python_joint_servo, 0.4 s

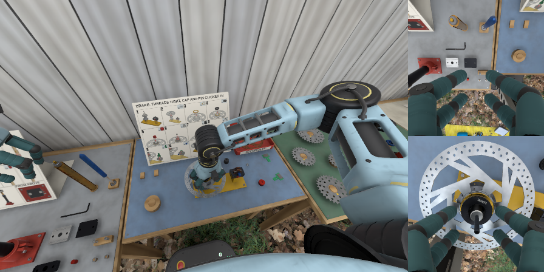R joints 94 34 -109 122 -96 74 -17, 352 -76 883, 0 0 -100, 27 -96 0, 49, tips 19 -32 131, 19 33 131, -19 32 131, -19 -32 131. L joints 148 81 -125 118 -72 106 -53, 369 352 1098, 0 0 -100, 0 -100 0, 24, tips 19 20 131, 19 -20 131, -19 -20 131, -19 20 131. Torso joints 695. Base. Camera 129 -15 1392, 64 -14 -76, -21 -98 0
right.servo_j([1.648, 0.592, -1.909, 2.131, -1.680, 1.285, -0.300])
right.gripper.move(0.049)
right.move_thumb(0.019, -0.032, 0.131)
right.move_index(0.019, 0.033, 0.131)
right.move_middle(-0.019, 0.032, 0.131)
right.move_ring(-0.019, -0.032, 0.131)
left.servo_j([2.577, 1.419, -2.182, 2.065, -1.264, 1.846, -0.927])
left.gripper.move(0.024)
left.move_thumb(0.019, 0.020, 0.131)
left.move_index(0.019, -0.020, 0.131)
left.move_middle(-0.019, -0.020, 0.131)
left.move_ring(-0.019, 0.020, 0.131)
torso.move(0.695)
base.move(0.000, 0.000, 0.000)

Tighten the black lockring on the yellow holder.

right.servo_j([1.676, 0.622, -1.944, 2.099, -1.656, 1.257, -1.480])
right.gripper.move(0.048)
left.servo_j([2.574, 1.423, -2.185, 2.069, -1.270, 1.841, -0.927])
left.move_index(0.019, -0.020, 0.132)
left.move_middle(-0.019, -0.020, 0.132)
torso.move(0.698)
